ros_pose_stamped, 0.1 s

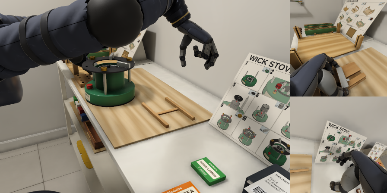R 610 -330 261, 0 1 -100, 77 -64 0, 56, tips 15 11 124, 24 82 125, 6 82 126, -10 40 66, -21 39 60. L 547 301 35, 61 -16 -78, -25 -97 0, 43, tips 15 -3 124, 15 -79 126, 6 -44 74, -10 -40 66, -21 -39 59. Base. Camera 103 -832 479, 49 76 -43, 85 -53 2
right_pose: {position: {x: 0.6100, y: -0.3298, z: 0.2613}, orientation: {x: -0.904, y: -0.427, z: -0.004, w: 0.004}}
right_gripper: {position: 0.0558}
right_thumb: {thumb_x: 0.0150, thumb_y: 0.0112, thumb_z: 0.1243}
right_index: {index_x: 0.0237, index_y: 0.0819, index_z: 0.1253}
right_middle: {middle_x: 0.0061, middle_y: 0.0822, middle_z: 0.1255}
right_ring: {ring_x: -0.0097, ring_y: 0.0404, ring_z: 0.0662}
right_little: {little_x: -0.0211, little_y: 0.0387, little_z: 0.0598}
left_pose: {position: {x: 0.5473, y: 0.3012, z: 0.0349}, orientation: {x: 0.935, y: -0.119, z: 0.330, w: 0.042}}
left_gripper: {position: 0.0430}
left_thumb: {thumb_x: 0.0152, thumb_y: -0.0033, thumb_z: 0.1245}
left_index: {index_x: 0.0150, index_y: -0.0792, index_z: 0.1256}
left_middle: {middle_x: 0.0063, middle_y: -0.0436, middle_z: 0.0741}
left_ring: {ring_x: -0.0102, ring_y: -0.0401, ring_z: 0.0657}
left_little: {little_x: -0.0212, little_y: -0.0388, little_z: 0.0594}
base: {forward: 0.0000, left: 0.0000, turn_left: 0.000}

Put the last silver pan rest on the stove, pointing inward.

right_pose: {position: {x: 0.6100, y: -0.3300, z: 0.2612}, orientation: {x: -0.904, y: -0.427, z: -0.004, w: 0.004}}
right_thumb: {thumb_x: 0.0150, thumb_y: 0.0110, thumb_z: 0.1243}
right_index: {index_x: 0.0236, index_y: 0.0821, index_z: 0.1253}
right_middle: {middle_x: 0.0060, middle_y: 0.0823, middle_z: 0.1255}
right_little: {little_x: -0.0208, little_y: 0.0386, little_z: 0.0598}
left_pose: {position: {x: 0.5473, y: 0.3011, z: 0.0349}, orientation: {x: 0.935, y: -0.119, z: 0.330, w: 0.042}}
left_gripper: {position: 0.0261}
left_thumb: {thumb_x: 0.0162, thumb_y: -0.0224, thumb_z: 0.1240}
left_index: {index_x: 0.0170, index_y: -0.0641, index_z: 0.1231}
left_middle: {middle_x: 0.0063, middle_y: -0.0436, middle_z: 0.0712}
left_ring: {ring_x: -0.0102, ring_y: -0.0402, ring_z: 0.0633}
left_little: {little_x: -0.0203, little_y: -0.0388, little_z: 0.0564}
